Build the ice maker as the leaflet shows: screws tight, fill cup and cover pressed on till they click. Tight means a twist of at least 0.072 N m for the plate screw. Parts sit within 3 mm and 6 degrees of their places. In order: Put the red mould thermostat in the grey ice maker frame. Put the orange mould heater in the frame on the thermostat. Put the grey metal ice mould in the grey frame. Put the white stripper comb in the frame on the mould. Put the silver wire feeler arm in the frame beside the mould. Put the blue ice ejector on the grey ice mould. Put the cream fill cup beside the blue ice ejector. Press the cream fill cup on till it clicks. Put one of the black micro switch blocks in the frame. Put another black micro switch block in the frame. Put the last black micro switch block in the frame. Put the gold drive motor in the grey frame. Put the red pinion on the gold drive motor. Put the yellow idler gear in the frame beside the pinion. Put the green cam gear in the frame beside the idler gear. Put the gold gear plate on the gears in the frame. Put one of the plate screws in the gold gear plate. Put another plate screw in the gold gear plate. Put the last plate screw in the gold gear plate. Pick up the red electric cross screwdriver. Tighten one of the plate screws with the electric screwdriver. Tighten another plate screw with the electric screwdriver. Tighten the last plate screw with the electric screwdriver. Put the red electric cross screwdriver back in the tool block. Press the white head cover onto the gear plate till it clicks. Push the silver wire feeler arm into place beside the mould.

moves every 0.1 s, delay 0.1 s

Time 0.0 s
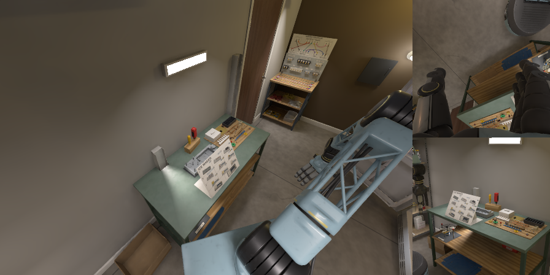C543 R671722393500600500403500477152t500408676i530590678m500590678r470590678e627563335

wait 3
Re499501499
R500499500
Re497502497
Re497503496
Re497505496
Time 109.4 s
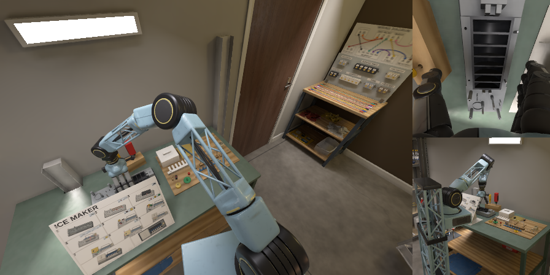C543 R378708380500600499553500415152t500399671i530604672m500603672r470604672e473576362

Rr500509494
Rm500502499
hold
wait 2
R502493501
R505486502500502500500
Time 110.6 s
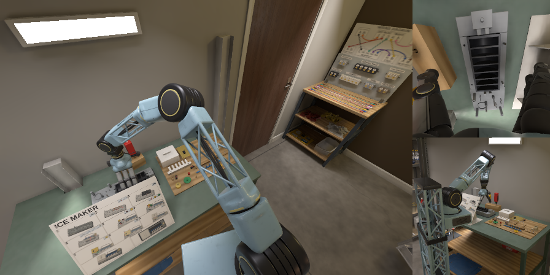C543 R388701384499600500539500408152t500395669i530614666m500608669r470614666e481566361

R552498523499533500500
R549499521500533499500
R548500521500532499500
R547500520500532499500
R548501521500532499500
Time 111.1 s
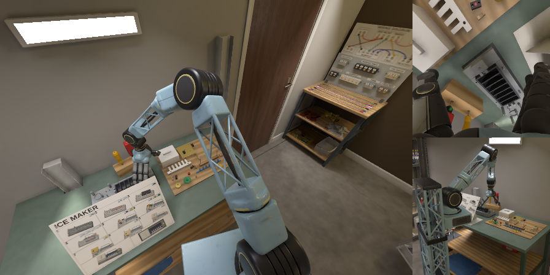C543 R414700395499600500482500402152t500395669i530614666m500608669r470614666e495555360

R548502521500533500500
R550505522499532500500
R551509522499531500500
R551515522500528499500
R543520518500522499500
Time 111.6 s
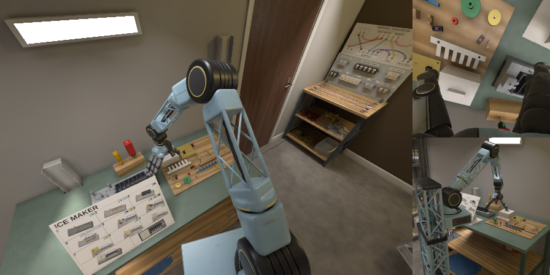C543 R439702406499600499431499427152t500395669i530614666m500608669r470614666e504549360

R533524514500515499500
R521526510500509500500
R513525506500505500500
R505520502
R502515500
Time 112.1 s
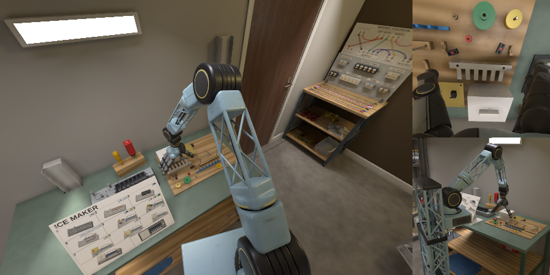C543 R454713413499600499415499447152t500395669i530614666m500608669r470614666e507553365

R500510500
R500506500
hold
hold
hold
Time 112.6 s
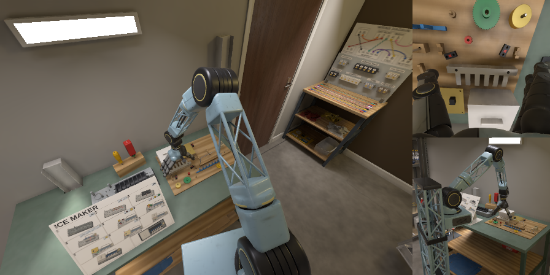C543 R454718413500600499415499448152t500395669i530614666m500608669r470614666e506556367

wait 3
R500506499501500500500
R500512499
R500515499
R501512500
R501509500
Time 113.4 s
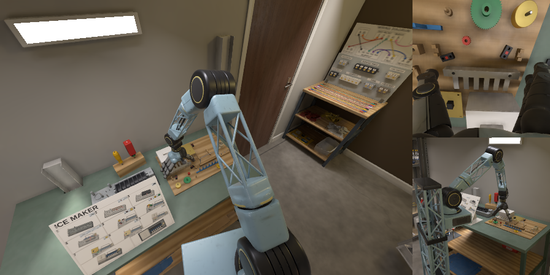C543 R455723413500600500415500447152t500395669i530614666m500608669r470614666e504559368

R501506500
hold
hold
hold
Rt500508505m500487507
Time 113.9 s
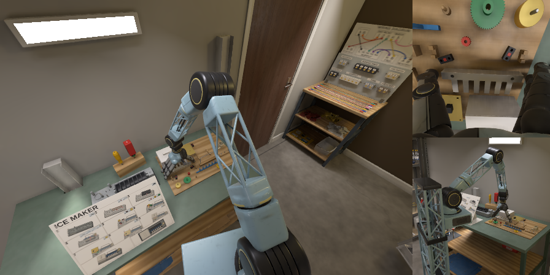C543 R455725413500600500415500448152t500395669i530614666m500608669r470614666e503560369

Rt500514507
Rm500488506
Rm500490505
Rt500506503m500486506
Rm500485507
hold
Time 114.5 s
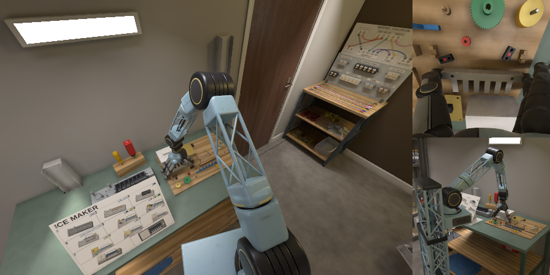C543 R455725413500600500415500448152t500403673i530614666m500601673r470614666e503560368

Rm500487506
hold
Rm500488505
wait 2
R500494500
R499485499
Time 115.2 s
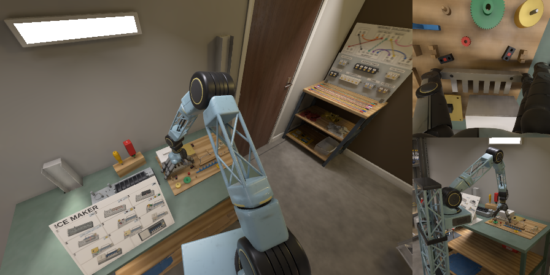C543 R455725413500600500415500448152t500402673i530614666m500599674r470614666e503560369

R496473497
R491464493
R479459485
R468459476
R457468468500499499500
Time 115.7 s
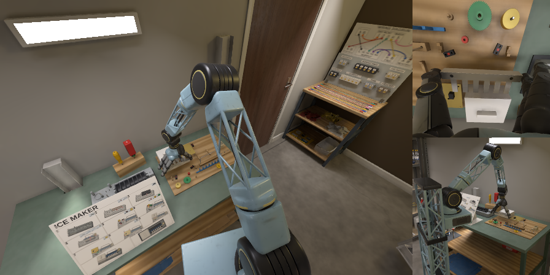C543 R451711410499600500415500448152t500402673i530614666m500599674r470614666e505551362

R451478464
R448489461
R447495461499499500500
R447498461
R447500461500498501500
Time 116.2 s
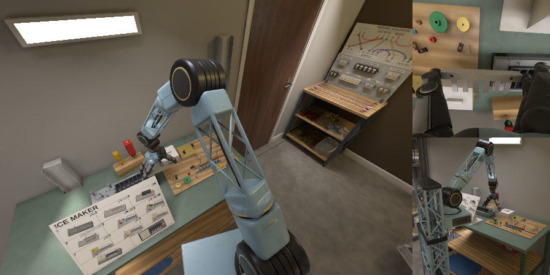C543 R424701390500600500416500446152t500402673i530614666m500599674r470614666e489546349

R449501462
R452503464
R458505469
R465509474e473511487
R475512481500499500500
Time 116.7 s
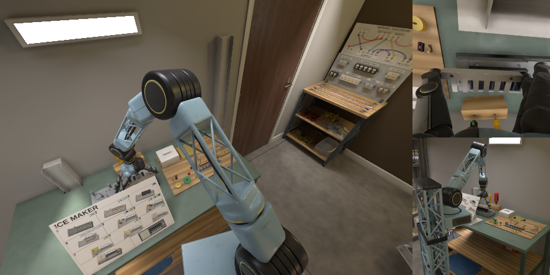C543 R402702374500600500416500445152t500402673i530614666m500599674r470614666e476550343

R482514486
R491514494
R496514497
R500509500
R500506500
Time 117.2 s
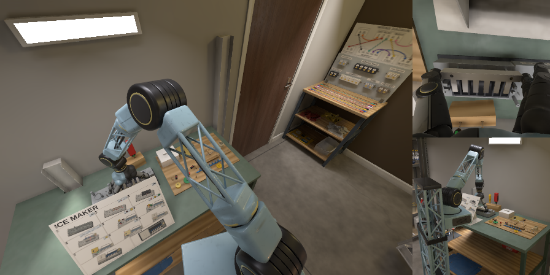C543 R393709368500600500417501444152t500402673i530614666m500599674r470614666e468555341

hold
hold
hold
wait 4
R501500500
R501502500500500501500
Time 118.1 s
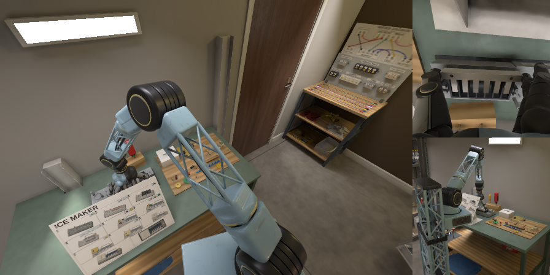C543 R393711368500600500417500444152t500402673i530614666m500599674r470614666e467556341

R501504500501500502500
R501504500
R501504499
R500504500
R500505500
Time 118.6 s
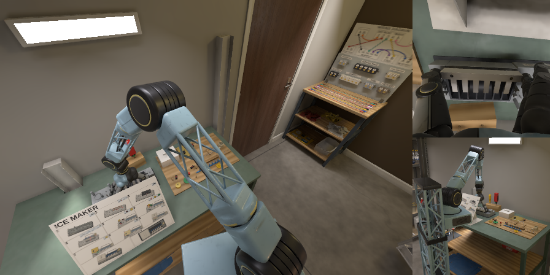C543 R394713367498600501417499444152t500402673i530614666m500599674r470614666e467556341

R500505500
R500505500
R500504500
R500503500
R501502500
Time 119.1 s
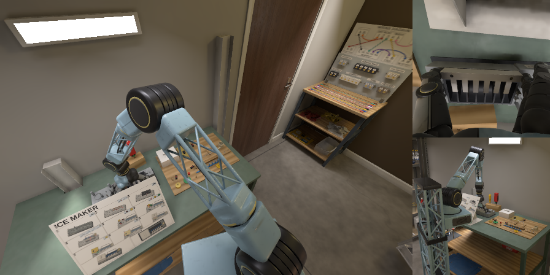C543 R393715368498600501417499444152t500402673i530614666m500599674r470614666e466558341

R501501500
hold
R500500500
hold
hold
Rt500498499m500511494
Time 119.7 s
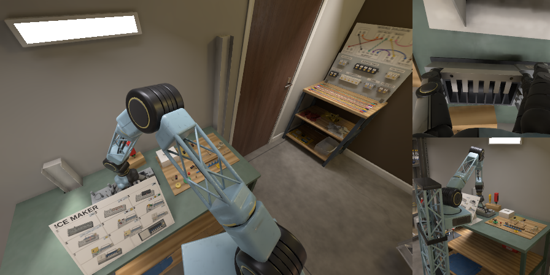C543 R394716368499600501417499444152t500402673i530614666m500599674r470614666e466559342

Rt500497498m500516490
Rm500516490
Rm500507495
Rt500498499m500497502
Rm500493505
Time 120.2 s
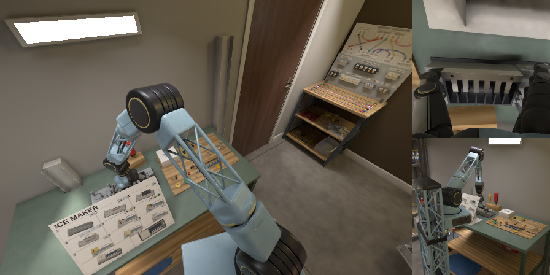C543 R394716368498600501417499444152t500399671i530614666m500614665r470614666e466559342

Rt500498499
hold
Rm500498501
Rt500499500
Rt500499500
Rt500499500
hold
R500497500
R500493500
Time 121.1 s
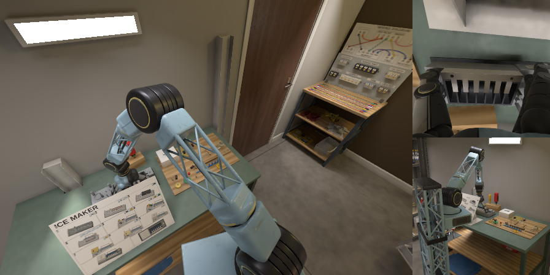C543 R394716368498600501417499444152t500396670i530614666m500607670r470614666e466559342

R500489500
R501488500
R501490500
R501494500
R500497500
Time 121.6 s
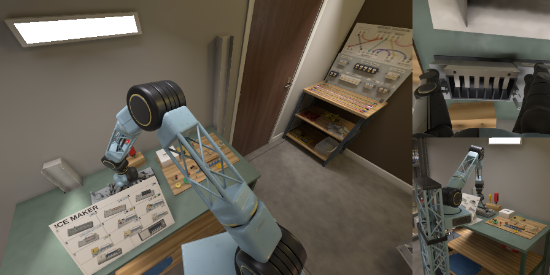C543 R394711368498600501417499444152t500396670i530614666m500607670r470614666e468556341

hold
hold
hold
R501493500t500515506i500473513m500480508r500473513
R502484502500501500500t500518506i500469513m500477508r500470513
R508472508500503500500t500520505i500470510m500477507r500470510
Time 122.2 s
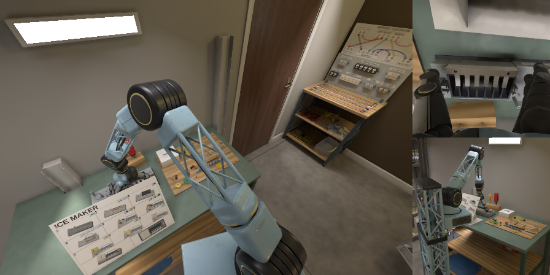C543 R394709368498600501417499444152t500402673i530602673m500598674r470602672e469554340

R516466516500506499500t500515502i500483502m500484502r500482503
R528468528500511499500i500488500m500487500r500487500
R537475538500516499500t500507500i500490500m500489500r500489500
R539485540499517499500i500490500m500490500r500489500
R534492535499516499500t500504499i500489500m500490500r500489500
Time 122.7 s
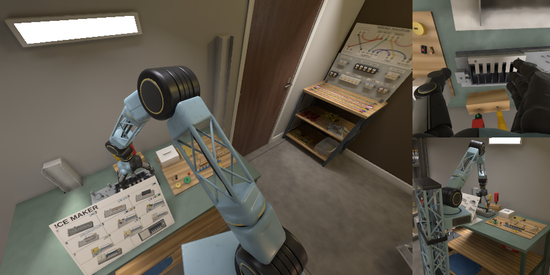C543 R404696378499600502410500457129t500421676i530575678m500573678r470574678e479546340

R525497526500513499500t500505499i500489500m500488500r500489500
R518499518500510499500t500507500i500488500m500488500r500489500
R516500516500509499500t500510500i500488500m500488500r500489500
R519500519500511499500t500511500i500488500m500489500r500488500
R529500526500516499500t500511500i500488500m500488500r500488500
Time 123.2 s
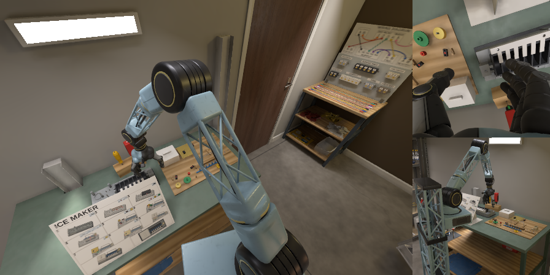C543 R417694392501600501402501480102t500430676i530556678m500555678r470556678e486544344

R540500531500521499500t500511500i500489500m500488500r500488500
R550500536500526499500t500511500i500488500m500488500r500488500
R556499537500529499500t500511500i500488500m500488500r500488500
R561499535500530498500t500511500i500488500m500488500r500488500
R563499531499531498500t500510500i500488500m500488500r500488500
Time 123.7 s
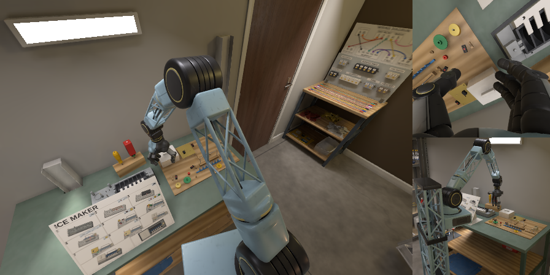C543 R437694407503600500401503517073t500444676i530541678m500540678r470540678e492543347

R564500527499530499500t500511500i500488500m500488500r500488500
R563500524499528499500t500512500i500488500m500488500r500488500
R557500519499524499500t500512500i500495500m500495500r500495500
R547500514499519499500t500512500i500495500m500495500r500495500
R534500509500513499500t500512500i500496500m500497500r500497500
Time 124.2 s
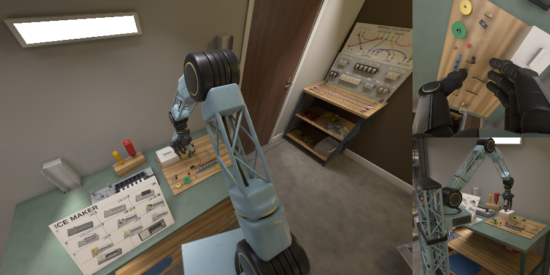C543 R468693420504600496422505562041t500459676i530524678m500523678r470523678e503541351

R525500507500509499500t500513500
R523500506500508499500t500509500i500499500m500499500r500499500
R527501507500509499500t500507498i500496499m500496499r500496499
R534503508500511500500t500502500i500499500m500499500r500499500
R539506509499512500500t500504500
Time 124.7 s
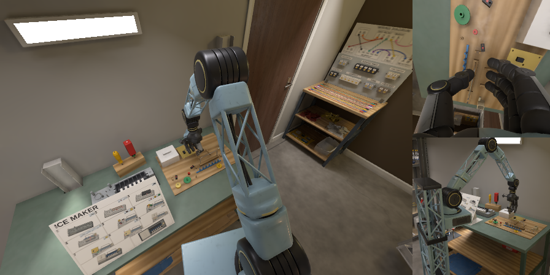C543 R485694424504600495437506577022t500474676i530520678m500520678r470520678e510540353

R536512509499510500500t500507498i500497499m500497499r500497499
R527516507500507500500t500501500i500501500m500501500r500501500
R515517503t500501500
R507515501500501499500
R502511500
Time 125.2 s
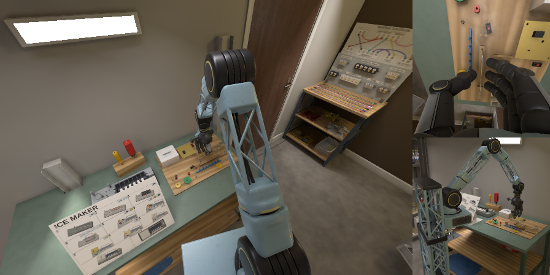C543 R498700427503600494447507585019t500477675i530520678m500519678r470519678e514544359

R500507500
hold
hold
hold
hold
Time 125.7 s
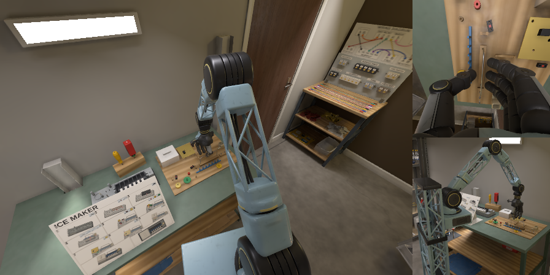C543 R499703427504600494447507585019t500477676i530520678m500520678r470520678e514545360

hold
R500500500
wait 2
R500505500
R499511500501501501500
R499514500
R500512500
R500508499
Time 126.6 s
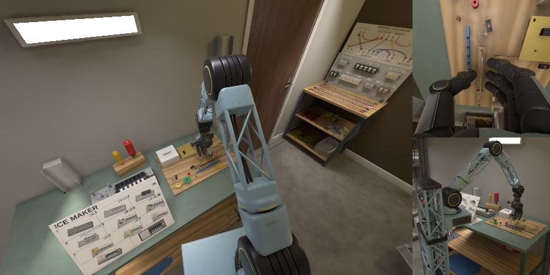C543 R498707427503600494448506585019t500477676i530520678m500520678r470520678e513547361

R500505499
R500502500
hold
R500500500
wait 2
Rt500503500i500497500m500497500r500497500
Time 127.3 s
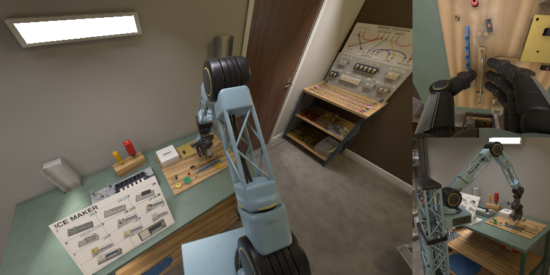C543 R498709427503600495448506585019t500477676i530520678m500520678r470520678e513548362

Rt500504500i500495500m500496500r500495500
Rt500504500m500496500
Rt500504500i500495500m500495500r500495500
Rt500504500i500495500m500496500r500495500
Rt500504500i500495500m500495500r500495500
Rt500504500i500495500m500495500r500495500
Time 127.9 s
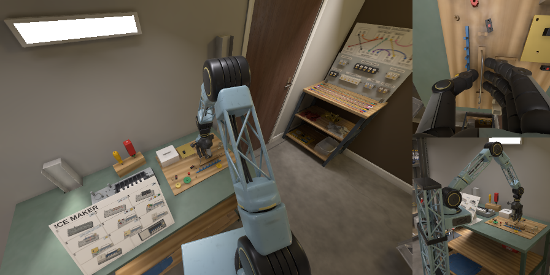C543 R498709427503600495448506585009t500482676i530514678m500514678r470514678e513548362

Rt500504500i500495500m500495500r500495500
Rt500504500i500495500m500495500r500496500
Rt500502499i500499499m500499499r500499499
Rt500508496i500497498m500497498r500497498
Rt500514493i500495497m500495497r500494497
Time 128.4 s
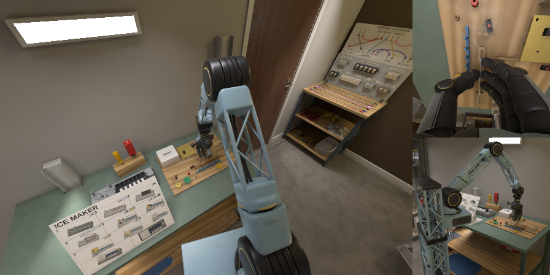C543 R498709427503600495448506585001t500485676i530509678m500509678r470509679e513548362

Rt500514493i500493497m500494497r500493497
Rm500493497r500492497
hold
Rt500513495i500493497
hold
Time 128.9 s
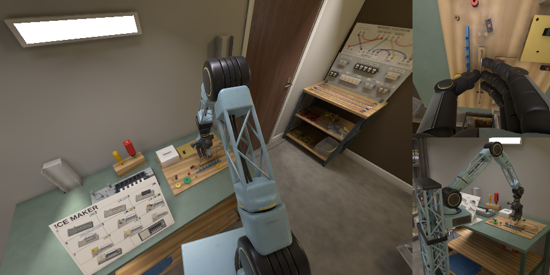C543 R498709427503600495448506585000t500487675i530509678m500509677r470509678e513548362

R500498500
R500493500e497496496
R499485500
R495473498
R489464496
R473460491
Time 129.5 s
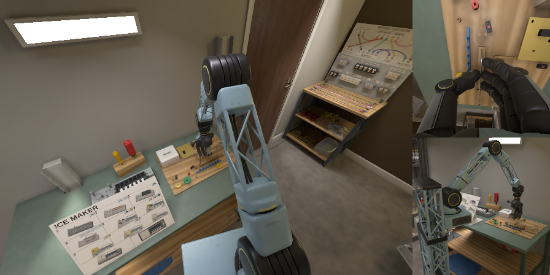C543 R498704427503600495448506585000t500487675i530509678m500509677r470509678e513545359

R456464486
R443472482500499500500
R439480481
R437487480
R436491480500500501500
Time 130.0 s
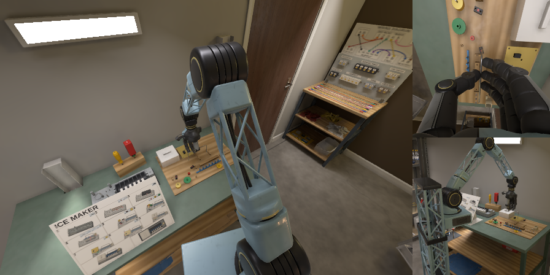C543 R473687419503600495447506585000t500487675i530509678m500509677r470509678e502536346

R435494480501500501500
R437496479501499501500
R436498479
R436499479
R435500480501500501500
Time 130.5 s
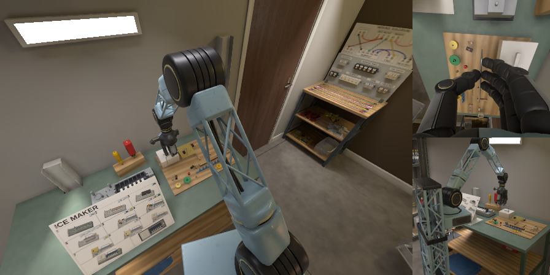C543 R444684410502600496447504585000t500487675i530509678m500509677r470509678e490538341

R436500479
R436499479501499501500
R436500479501499501500
R436500480501499501500
R436502479
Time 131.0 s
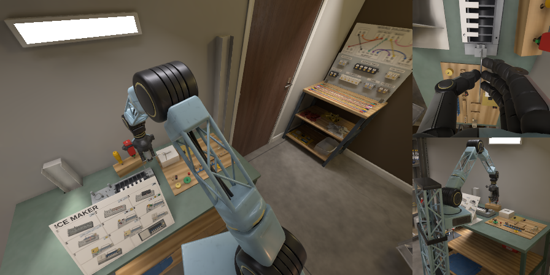C543 R408684399502600498446503584000t500487675i530509678m500509677r470509678e471547335

R438504480501499501500
R442508481
R450512484
R459516487
R471519491e479522495
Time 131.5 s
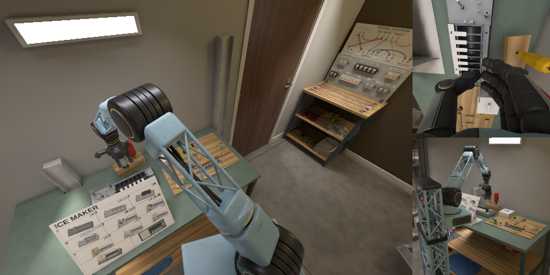C543 R381687390501600498445502584000t500487675i530509678m500509677r470509678e459557332

R481520494501500501500
R491518497
R497515500
R500510501
R501506500
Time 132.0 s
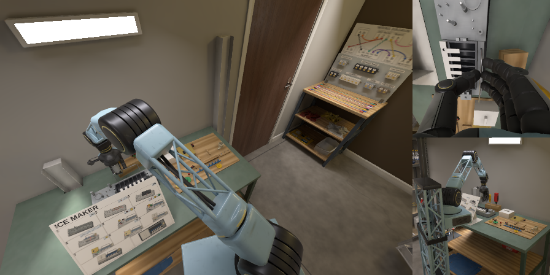C543 R371697387501600499445501584000t500487675i530509678m500509677r470509678e451566330

hold
hold
R500500500
R500500500
hold
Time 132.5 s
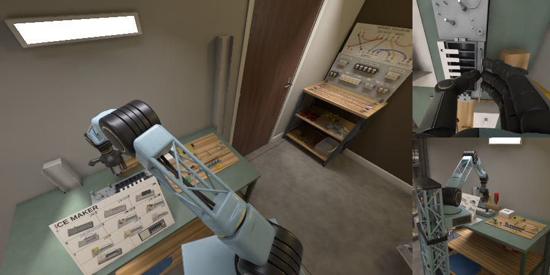C543 R371699387501600499445501584000t500487675i530509678m500509677r470509678e451567331

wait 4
R501501500
R501503499
R501505499499499500500
R501505499i500492497m500494498r500491496
R501505500
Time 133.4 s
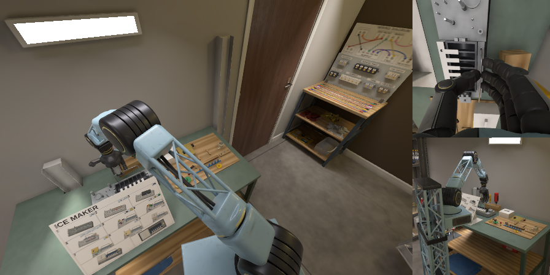C543 R372700387501600499445501583000t500487675i530509678m500509677r470509678e451568331

R500504499
R500504500
R500505500
R501506500
R501506500
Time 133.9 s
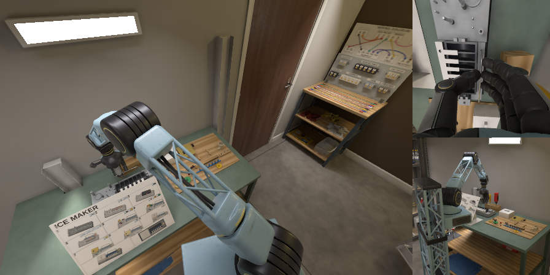C543 R372702387501600498445502583000t500487675i530509678m500509678r470509678e450569332

R500505500
R500504500
hold
hold
R501500500
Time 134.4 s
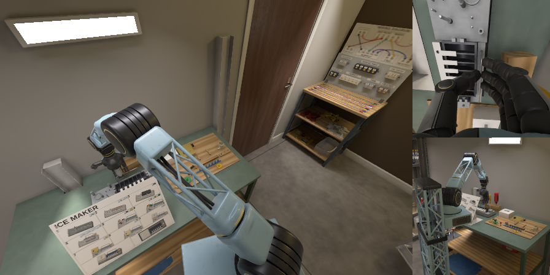C543 R372705387501600498445502583000t500487675i530509678m500509678r470509678e450570332

hold
hold
hold
R500500500500505500500t500511495i500493497m500495498r500493497
R500500500501508500500t500508497i500495498m500497499r500495498
R500500500501506500500t500505497i500497498m500498499r500495498
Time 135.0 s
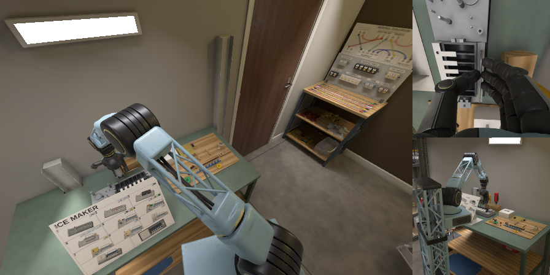C543 R372705387501600499449501586000t500487675i530508677m500510678r470510678e449570332

Rt500504498i500499499m500499499r500495498
Rt500503499m500499500r500495498
Rt500503499i500501500
R500500500500501500500t500502499m500500501r500496498
Ri500501501
Rt500502500i500500501r500496499
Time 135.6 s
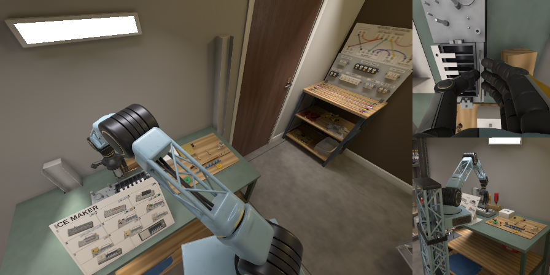C543 R372705387501600499451501587002t500485676i530509678m500510679r470511678e449570331

Rm500499499
Rt500501500
Rr500498500
Rt500500499m500500501r500500499
Ri500501500m500501501r500501500
Rt500499500i500502500m500502501
Rt500499500m500502500r500501500
Rt500498500i500503500m500502500r500502500
Rt500494500i500506500m500505500r500506500
R501499500t500492500i500509500m500509499r500508499
Rt500494500i500508500
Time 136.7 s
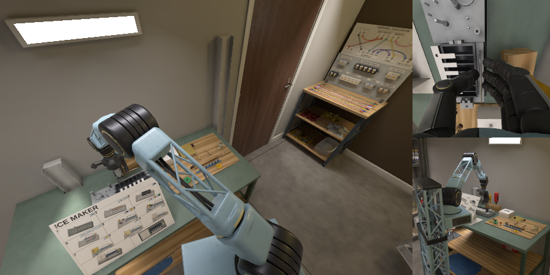C543 R372705387501600499451501587007t500483676i530512678m500513679r470514679e449570331

Rt500497500
R500500500m500502500
hold
hold
hold
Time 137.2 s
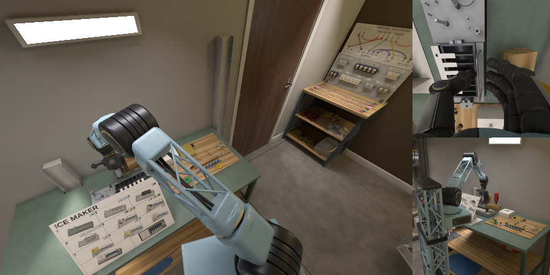C543 R372705387501600499451501587020t500477676i530520678m500521678r470521678e449570331

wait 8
Rt500503500i500497500m500497500r500498500
Rt500505500i500495500m500495500r500496500
Rm500495500
Rt500504500i500495500m500495500r500496500
Rt500504500i500495500m500495500r500496500
Rt500504500i500495500m500495500r500496500
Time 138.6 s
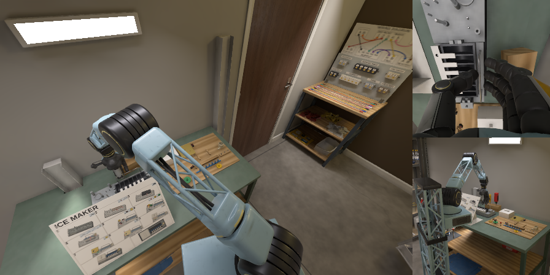C543 R372705387501600499451501587010t500482676i530515678m500515678r470517678e449570331

Rt500504500i500495500m500495500r500496500
Rt500504500i500495500m500495500r500496500
Rt500504500i500495500m500495500r500496500
Rt500501500i500499500m500499500r500501500
Rt500503498i500499499m500498498r500500499
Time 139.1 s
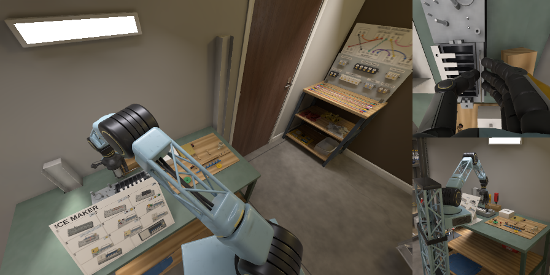C543 R372705387501600499451501587001t500485676i530508678m500510679r470512678e449570331

Rt500504498r500499499
Rt500505498i500498499m500497498r500497499
hold
Rr500498500
hold
hold
R501500500500499501500
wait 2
